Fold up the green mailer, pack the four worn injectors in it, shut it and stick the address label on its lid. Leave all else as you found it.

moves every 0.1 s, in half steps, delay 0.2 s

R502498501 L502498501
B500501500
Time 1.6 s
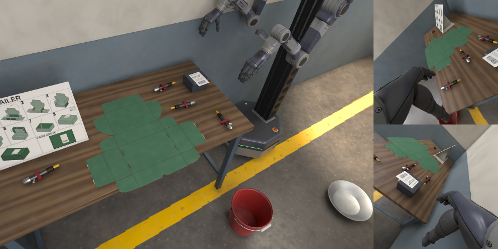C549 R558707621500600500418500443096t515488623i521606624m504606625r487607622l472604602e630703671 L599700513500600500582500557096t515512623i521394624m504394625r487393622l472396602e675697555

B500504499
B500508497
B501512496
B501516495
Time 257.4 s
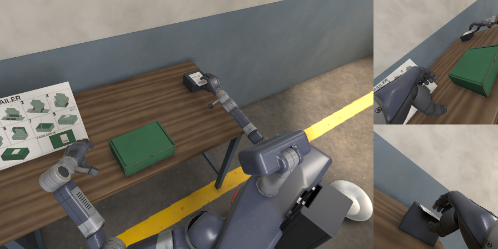C549 R550750551454550573473414542034t515522624i521571625m504571625r488571622l473574609e626759440 L425723391508593535502534406070t515496624i521411625m504411625r487410622l472408608e462726302

Rt500505500i500495500m500495500r500494500l500495500
Rt500504500i500495500m500495500r500494500l500495500
Rt500504500i500495500m500495500r500494500l500495500
Rt500504500i500495500m500494500r500494500l500495500
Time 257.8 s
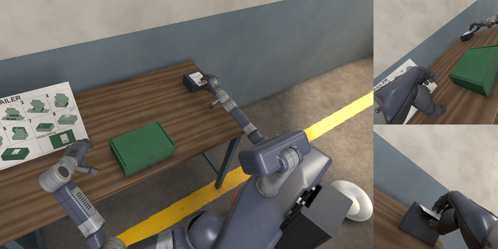C549 R550750551454550573473414542020t515529624i521564625m504564626r488563622l473567609e626759440 L425723391508593535502534406070t515496624i521411625m504411625r487410622l472408608e462726302

Rt499504500i500495500m500494500r500494500l500496500
Rt499505500i500495500m500494500r500494500l500496500
Rt500505500i500495500m500494500r500494500l500496500
Rt500505500i500495500m500494500r500495500l500496500
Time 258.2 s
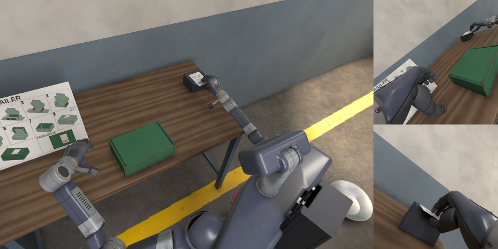C549 R550750551454550573473414542009t515533625i521558625m504557626r488556622l473561609e626759440 L425723391508593535502534406070t515496624i521411625m504411625r487410622l472408608e462726302

Rt500505500i500494500m500495500l500495500
R502498500t500501500i500497500m500498499r500497499l500494500
Rt502515495i499493497m500495497r500497499l500493500
Rt504529486i499487493m501492495
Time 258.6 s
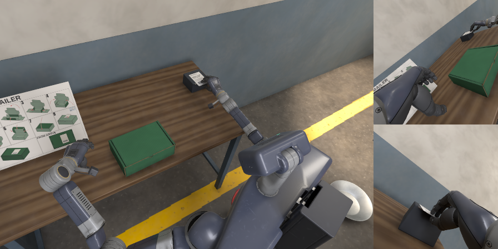C549 R550750550454550573473413542002t515536625i521553626m504553627r487551622l473556609e626758440 L425722391508593535502534406070t515496624i521411625m504411625r487410622l472408608e462726302

Rt505537479i499481489m501489493r501494497
R501490498t505533481i499481490m501488493r502493497
R503468495t504532482i499480490m500487493r502492496l500499500
R507448494
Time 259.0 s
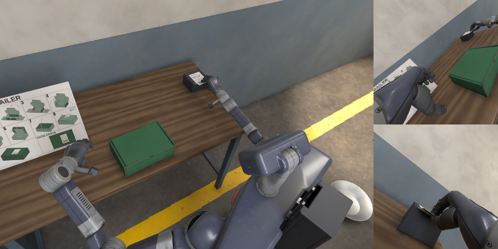C549 R550749551454550573473413542000t515542623i520552625m505553625r487552622l473551609e626758441 L425723391508593535502534406070t515496624i521411625m504411625r487410622l472408608e462726302

R506438492t504530483i500479490r500496498
R502436493i500478489m503489495
R503438495
R503438495
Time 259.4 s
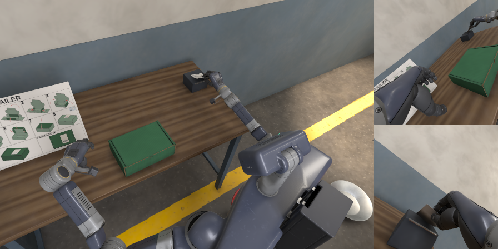C549 R551736550454550573473414542000t515544622i520553625m502551625r488545619l473550609e631752444 L425722391508593535502534406070t515496624i521411625m504411625r487410622l472408608e462726302

R503436495t503528485m502489494
R505438495
R504442493
R503456495
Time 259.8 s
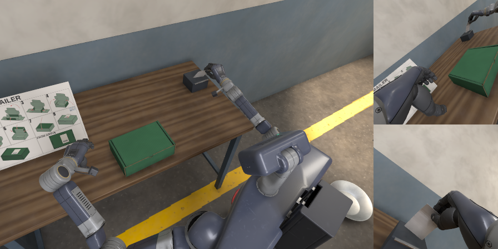C549 R551723549454550573473414542000t516544622i520553625m503551625r488545619l473550609e635743448 L425723391508593535502534406070t515496624i521411625m504411625r487410622l472408608e462726302

hold
R501496498
hold
hold
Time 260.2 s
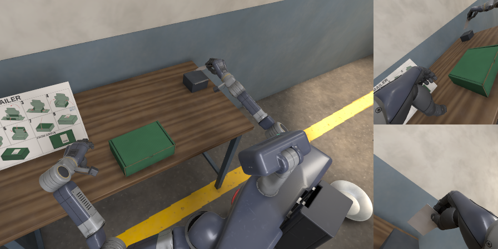C549 R551718548454550573473414543000t516544622i520553625m503551625r488545619l473550609e637739449 L425723391508593535502534406070t515496624i521411625m504411625r487410622l472408608e462726302

hold
Rt502528485m502488493
R502496500
hold
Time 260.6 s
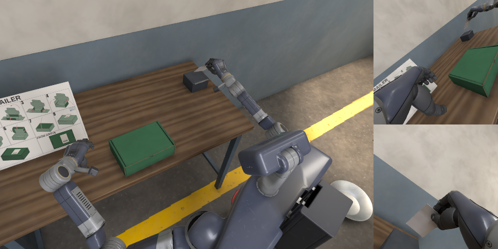C549 R551718548454550573473414542000t516544622i520553625m505552625r488545619l473550609e637739449 L425723391508593535502534406070t515496624i521411625m504411625r487410622l472408608e462726302

hold
hold
B500502495
B501508482
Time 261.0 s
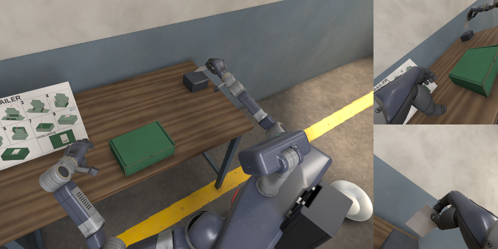C549 R552717549454550573473414542000t516543622i521553625m508552625r488545619l473550609e637739449 L425723391508593535502534406070t515496624i521411625m504411625r487410622l472408608e462726302

B501515465
B502522450
Rm497487492 B503525443
B503526442
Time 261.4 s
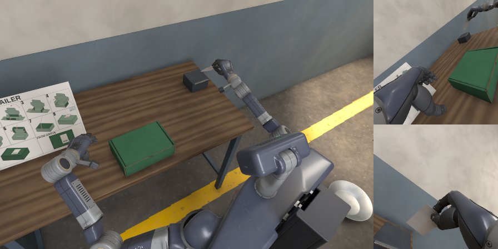C549 R568717547461550577477414545000t516543622i521553625m508552625r488545619l473550609e643739440 L427722403512594533493534406070t515496624i521411625m504411625r487410622l472408608e455726311

B502522449
Rt503527485m503489493 B501517461
B501509478
hold
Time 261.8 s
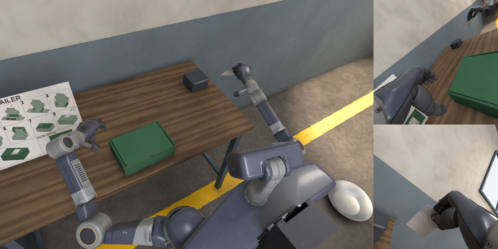C549 R593717541474550582484414548000t515544622i520553625m502551625r488545619l473550609e651739423 L431723421517593531479534409070t515496624i521411625m504411625r487410622l472408608e444726325

hold
hold
hold
Rt501527486m498487493
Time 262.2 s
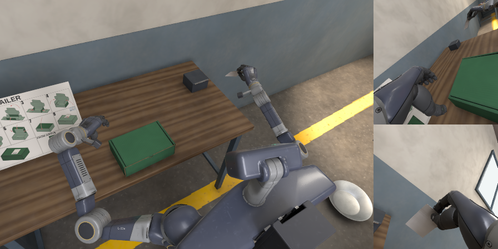C549 R595717541474550583485414548000t516544622i520553625m507552625r488545619l473550609e651739422 L432722422517594531477534409070t515496624i521411625m504411625r487410622l472408608e444726326

hold
hold
Rm496486491
hold
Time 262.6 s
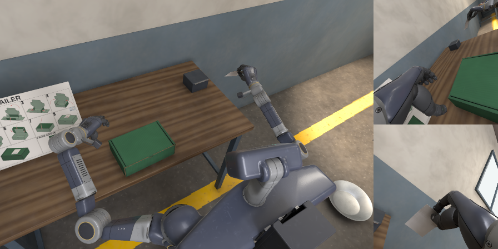C549 R595717540475550583485414548000t516543623i521552625m509552625r488545619l473550609e651739422 L432723422517593531477534409070t515496624i521411625m504411625r487410622l472408608e444726326

hold
R478492479500498500500 L504500501493508506500t500491500i500508500m500508500r500508500l500508501
R454486458500496500500t503527485m499487492 L508502506487516512500t500487500i500511500m500512500r500511500l500512501
R438482446500496500500 L509504512483520515500t500487500i500511500m500512500r500511500l500512500
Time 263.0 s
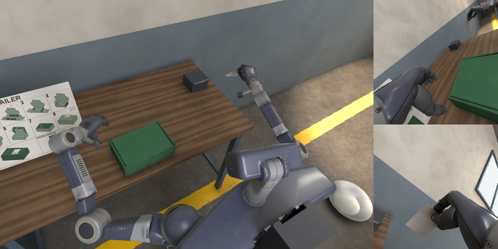C549 R593717539474550582485414548000t515543623i520553625m506551625r488545619l473550609e651740422 L432723422516594529475532409067t515495624i521412626m504412626r487412622l473410609e444725328

R430480437500494500500 L512506513479522516500t500489500i500512500m500512500r500512500l500510500
R425478433500494500500 L514506513477524516500t500490500i500512500m500512500r500512500l500511500
R425478433500494500500e475518506 L513506511480524518500t500491500i500507500m500506500r500506499l500505500
R423478433500494500500e476510510 L511506510481522515500t500497500i500506500m500505500r500506499l500504500
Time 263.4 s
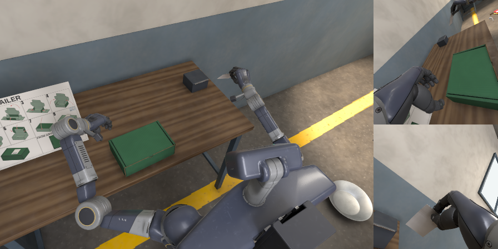C549 R578713526471550581483414547000t516543622i520552625m507551625r488545619l473550609e646746422 L434724425509599512456514411036t515480624i521428626m504428626r487427622l472426610e444715337

R423478433500492500500 L508504508485518512500t500497500l500502500
R423478433500492500500 L505500505492510508500t500498499i500503499m500502499r500503500
R425478433500494500500t502527486m498486491 Lt501490498i500506499m500504499
R424478431500494500500e461498525 Lt500498500i500501500m500501500
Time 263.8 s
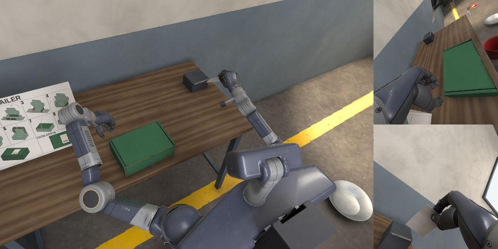C549 R561708511467550580481414546000t516543622i520552625m507551625r488545619l473550609e640748424 L435725427500600500444500417026t515474624i521434625m504433625r487433621l472430609e446708345

R425480433500494500500e459492527 Lt501495499i500503500m500502500
R425482433500492500500e453496525 Lt500503501i500497500m500498500
R423486433500492500500t503527486i499478488m500487492e446496524 Lt500503501
R423492433500494500500e444496523
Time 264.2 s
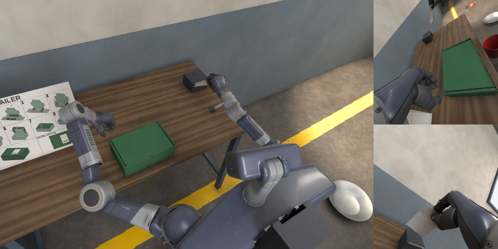C549 R544704496463550578478414545000t515543622i520553625m506551625r488545619l473550609e631748429 L435725427500600500444500417018t515469623i521437625m504435625r487433621l472431609e446708345

R423500433502494500500m501488493e440498517
R425508433500494500500m503492495e439504512
R425514433500494500500e438506508
R425518433500494500500e435506504
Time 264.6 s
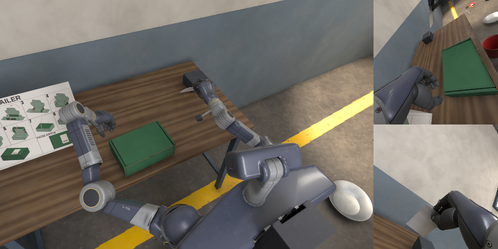C549 R526704481459550576476414544000t515543622i520553625m501551624r488545619l473550609e618748433 L435725427500600500444500417024t515473625i521434625m504433625r487433621l472431609e446708345

R425520435500494500500t502526486m503489494e436506502
R425522435500492500500e437504498
R427524434500492500500e436504494
R427524434500494500500m498485491e436502492
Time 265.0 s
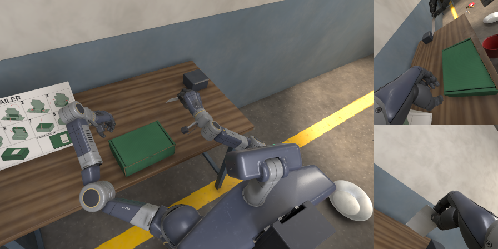C549 R509709466455550574474414543000t516543622i520552625m507552625r488545619l473550609e603749434 L435725427500600500444500417024t515473625i521434625m504433625r487433621l472431609e446708345

R425522435500494500500e433498488
R425520435500494502500e435496488
R427522434500494500500t502527487m499487492 L503500497
R427522434500494500500
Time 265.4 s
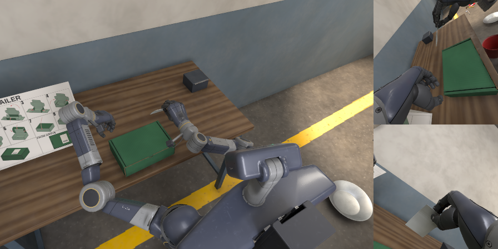C549 R491714452452550572472413542000t515543623i520552625m505551625r488545619l473550609e588749431 L435725427500600500444500417024t515473625i521434625m504433625r487433621l472431609e446708345

R430520436500494500500
R440518445500494500500m499486491e447490481
R452514457500494500500e461490485
R475508475e479496489
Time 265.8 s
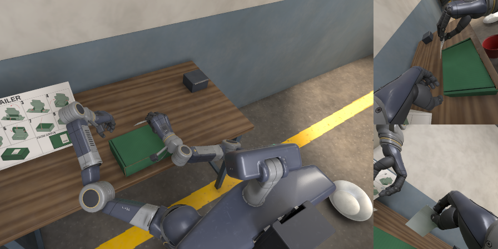C549 R476719438449550570470414540000t515543623i520552625m506551625r488545619l473550609e574747426 L435726426500600500444500417024t515473625i521434625m504433625r487433621l472431609e446709344

Rt503527486m501489494e495498497
hold
Rm502491495
R502498500
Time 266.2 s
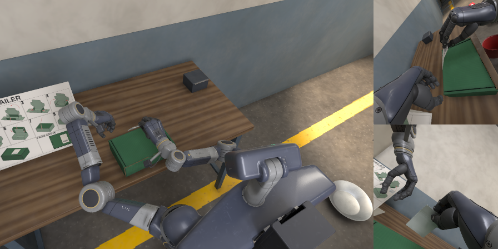C549 R472720435448550569470414540000t515543623i520552625m502551625r488545619l473550609e571747425 L435726426500600500444500417024t515473625i521434625m504433625r487433621l472431609e446709345

hold
hold
Rt502526486m502489494
hold
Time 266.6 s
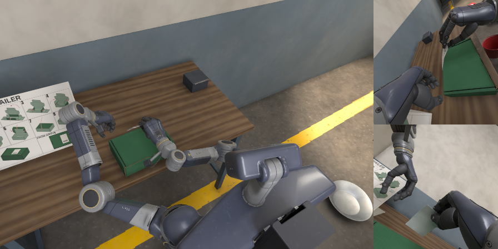C549 R472720435448550569469414540000t515543623i520552625m503551625r488545619l473550609e571747425 L435726426500600500444500417024t515473625i521434625m504433625r487433621l472431609e446709344

hold
R503518495
R504538493
R506542492498502500500
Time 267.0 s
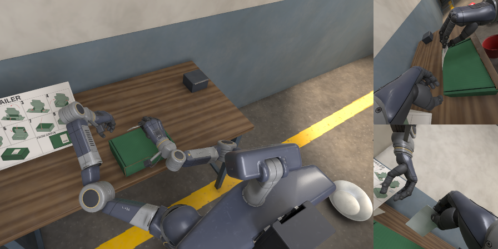C549 R472722434448550569469414540000t515543623i520552625m502551625r488545619l473550609e572748424 L435726426500600500444500417024t515473625i521434625m504433625r487433621l472431609e446709344

R508538492496502499500 L509500502
R509532487495500495500 L528506513
R511528487492500494500 L553512528
R512526484492500494500t501527487 L573516541500502500500e510514522
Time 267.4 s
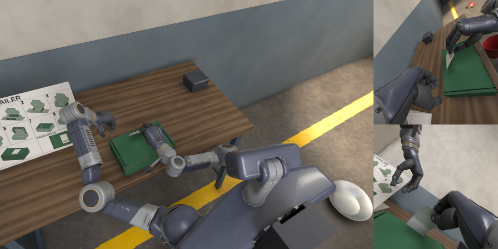C549 R473730432449553568468415542000t515542623i520552625m502551625r488545619l473550609e574752422 L438726428500600500444500417024t515473625i521434625m504433625r487433621l472431609e446710345

R514524482492500494500e501506496 L584522546e513516526
R514524482490500494500i499478488e501504496 L587534542e512528522
R512526484490500492500 L582546530
R510526483489500490500 L571550521
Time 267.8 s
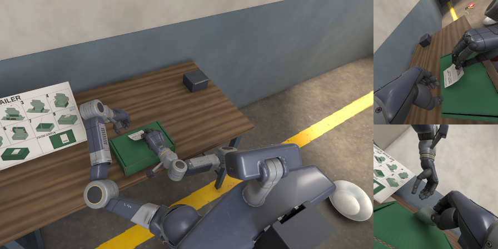C549 R476737429452560564465420548000t515543623i520552625m502551625r488545619l473550609e574754421 L455732437500600500444500417024t515473625i521434625m504433625r487433621l472431609e449714350

R511522485490500492500 L557546512
R508512492493500496500 L536536505
L519526501
L508524498
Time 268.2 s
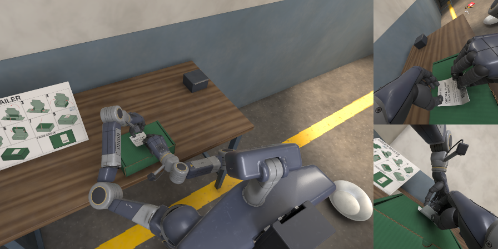C549 R477742426455567560460425553000t515543623i520552625m502551625r488545619l473550609e575756419 L467742441500600500444500417024t515473625i521434625m504433625r487433621l472431609e451722351

L503524497
hold
R502500500 L504508499
L502506500
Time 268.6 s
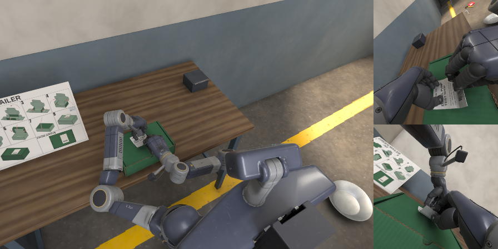C549 R477742426456567560460426554000t515542623i520552625m502551625r488545619l473550609e575756419 L468746440500600500444500417024t515472624i521434625m504433625r487433621l472431609e451725350

hold
hold
hold
R502498501t501527486m503488493 Lt499500500
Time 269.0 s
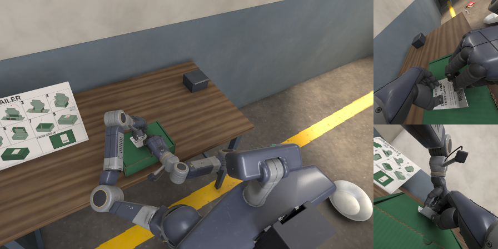C549 R477742426456567560460426553000t514542623i520551624m502552625r488545619l473550609e575756419 L468746441500600500444500417024t515473624i521434625m504433625r487433621l472431609e451725350

Lm500501501
R502500501 Li500500501
R502500501m501487492
hold
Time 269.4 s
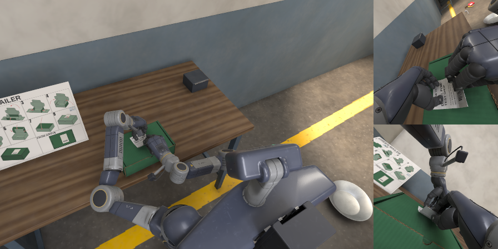C549 R477742426456567560460426553000t515542623i521551625m504552625r488545619l473550609e575756419 L468746441500600500444500417024t515473624i521434625m504434625r487433621l472431609e451725350

hold
Rt500514494i499489495m499493496 Li500499500
Rt499500500i499500500m499499500
Rt500499500i500502500m499501500r500502500l500502500 Lm500499500
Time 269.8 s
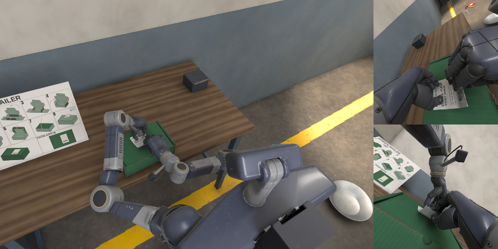C549 R478742426456567560460426554000t515542623i520552625m506552625r488545619l473550609e575756419 L468746441500600501444501417024t515473625i521434626m504434625r487433621l472431609e451725350

Rt500497500i501503500m500503500r500503500l500503500
Rt500497500i501504500m500504500r500505500l500505500
Rt500491500i500508500m500510500r499513501l499510500
Rt500486500i500511500m499512500r500512501l499513500 Li500499499
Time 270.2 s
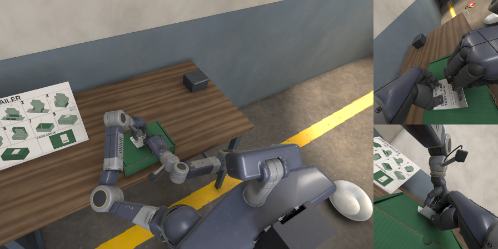C549 R478742426456567560460426554000t515539623i521555625m505555625r488548619l473553609e575756419 L468746441500600501444500417024t515473624i521434626m504434625r487433621l472431609e451725350

Rt500485501i500509501r500514502l500510500
Rt500488501r500510502l500508500
Rt500492500l500505500 Li500500501
R505498495i500501500
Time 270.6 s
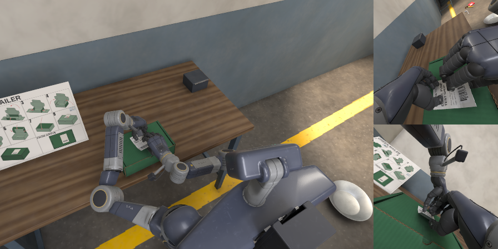C549 R478742426456567560460426554027t515524624i521565625m504566625r488564621l473565609e575756419 L468746441500600500444500417024t515473624i521433625m504434625r487433621l472431609e451725350

R511498485t499498500r500501500
R515498478t500503501 Li500501500
R514496476t500506501
R515498478t500506500
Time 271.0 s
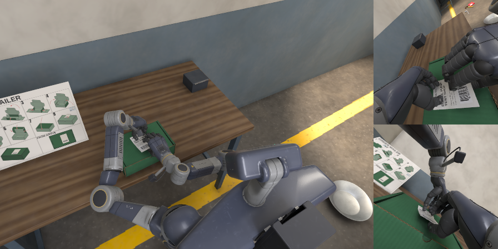C549 R479742424455567560460426554031t515521624i521566625m504566625r488567622l472569609e575757418 L468746441500600501444501417024t515473624i521433626m504434625r487433621l472431609e451725350

R515498478
R515498478
R514498476t500501500e496498499 Lm500499501
R527490485497494497500
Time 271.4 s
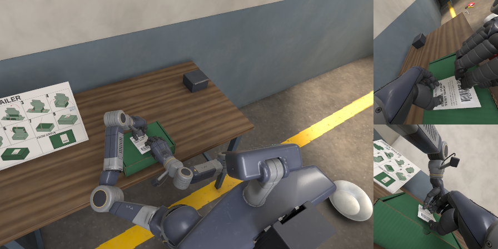C549 R482742419455567560460426554025t515527624i521566625m504566625r488567622l472569609e574758417 L468746441500600501444501417024t515473624i521433625m504434625r487433621l472431609e451725350

R548478500492482492500
R568468515489474490500 L503502497
R578462523489472488500e579504533 L505494495
R578460531489476488500e574494532 L512490482e493494489
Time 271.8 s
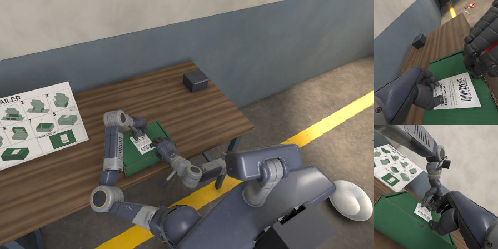C549 R492738418452572551450430552024t515527624i521566625m504566625r488567622l472569609e583759420 L468746441500600501444501417024t515473624i521434625m504434625r487433621l472431609e451725350

R575458543491482490500e568488530 L523492467
R572456547491488490500e561482530 L528498456m500500499
R571458550491490490500e557476529 L531500453t501500500m500501499
R570460554493492489500e558474526 L531498453
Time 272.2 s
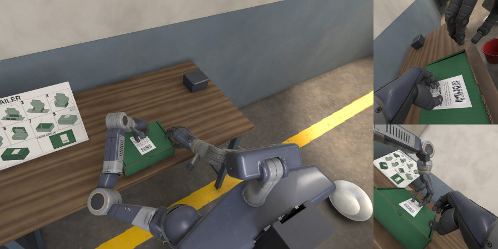C549 R508729427452579538438439549024t515527624i521566625m504566625r488567622l472569609e598757427 L472745434500600500444500417024t514473624i521434625m504433626r487433621l472431609e449726345

R568460557493492489500e555472523 L532500455
R568458555491492490500e553470521 L525504462
R569460552491492490500e550470518 L515512478
R564464548494492491500e545472513 L500514500
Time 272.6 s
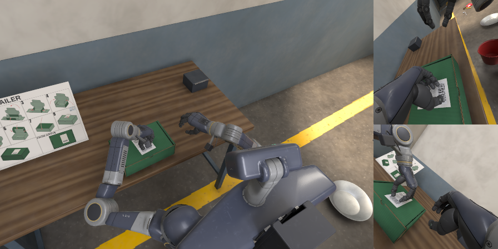C549 R524720439456585531430447548024t515527624i521566625m504566625r488567622l472569609e610750433 L478745425500600500444500417024t515473624i521434625m504434625r487433621l472431609e447730338

R552470540494492493500 L485506522
R534480528495496495500 L475504538i500499500
R514492513497498497500 L472504542t498499500
L469504541m500499501
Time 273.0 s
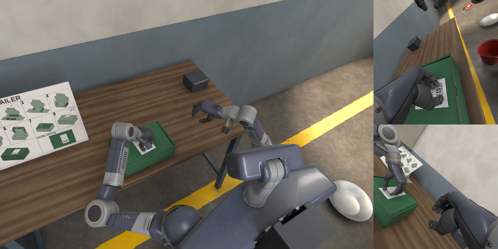C549 R536713448459588525425452546024t515527624i521566625m504566625r488567622l472569609e618745435 L476747428500600500444500417023t517473625i521435625m504434625r487433621l472431609e448729341

L469504541t497499500
L472504542i500498501m500498501
L472504542t497500500e510480530
L473486530t497500500
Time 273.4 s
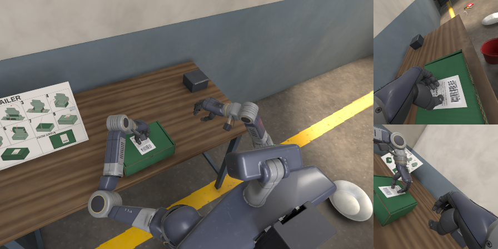C549 R536713448460588524424453546024t515527624i521566625m504566625r488567622l472569609e618745435 L470746437500600500444500417023t516472625i521434625m504435625r487433621l472431609e450726348

L473456509m500497501
L475428484502498500500t500501500m500499500
R503496495 L469416460504494499500t501500500i500501500m500501500
L460422442506490499500t502500500e476472457
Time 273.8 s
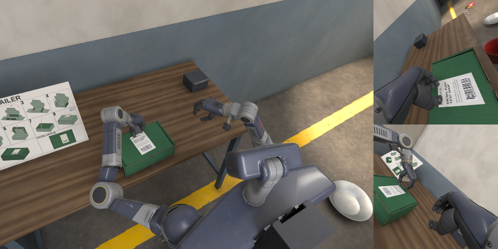C549 R535714449460588524424453546024t515527624i521566625m504566625r488567622l472569609e618745435 L464738440501600500444500417025t513472624i521433626m504432626r487433621l472431609e450719351

L454438427507484496500e472490433
L450452420509482496500e475504426
L448458418509482496500e481510424
L448458418509480496500e485506425
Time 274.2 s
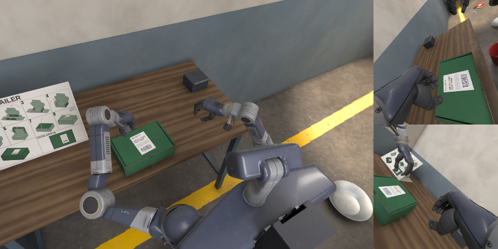C549 R536713448460588524424453546024t515527624i521566625m504566625r488567622l472569609e618745435 L454724425502600506454507412024t515473625i521434626m504434626r487433621l472431609e444717337

L449458416509480496500e490508428
L455460423509482496500e494504436
L460466434507484496500
L474476455505490497500
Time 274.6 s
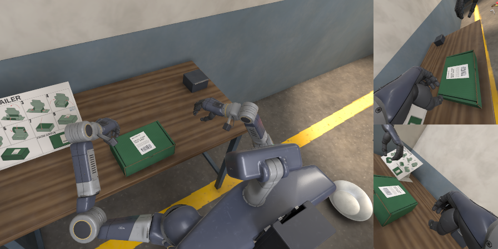C549 R536713448460588524424453546024t515527624i521566625m504566625r488567622l472569609e618745435 L443714408504599515468515407024t515473625i521434626m504434626r487433621l472431609e442718321

L491490482
R502500500 L499498496
hold
hold
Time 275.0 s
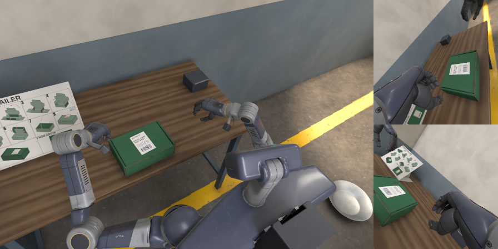C549 R535713448460588524424453546024t515527624i521566625m504566625r488567622l472569609e618745435 L439711402505598517472518406024t515473625i521434626m504434626r487433621l472431609e442719316

hold
hold
R501500498
hold
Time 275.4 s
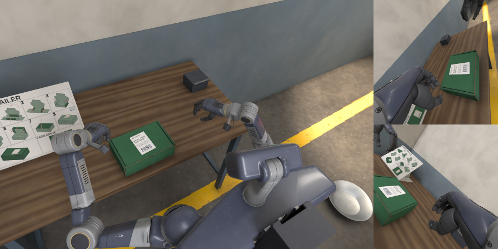C549 R535713448460588524424453546024t515527624i521566625m504566625r488567622l472569609e618745435 L439711402505598517472518406024t515473625i521434626m504434626r487433621l472431609e442718316

hold
hold
hold
hold
